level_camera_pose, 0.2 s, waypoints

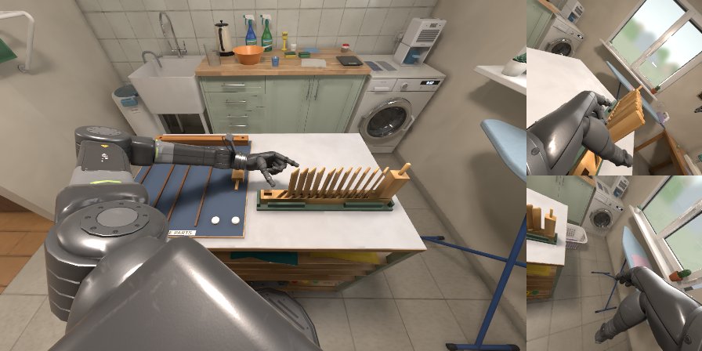R 541 218 -80, 0 100 0, 59 0 81, 96, tips 15 -12 123, 21 106 124, 4 106 125, -13 107 122, -28 104 102. L 64 429 381, 69 13 -71, -72 0 -70, 71, tips 15 11 123, 15 -105 124, 6 -44 76, -10 -40 66, -22 -39 60. Base. Head 36 48. Camera 1412, -1 75 66, 100 1 0
R635555230500600500559500581096t500500500i500500500m500500500r500500500l500500500 L516607345569513429428500430071t500500500i500500500m500500500r500500500l500500500 B500500500 E500500

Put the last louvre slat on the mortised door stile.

L514606347566515427426503433052t500485500i500512502m500500498l500499499 B499500500 E501500
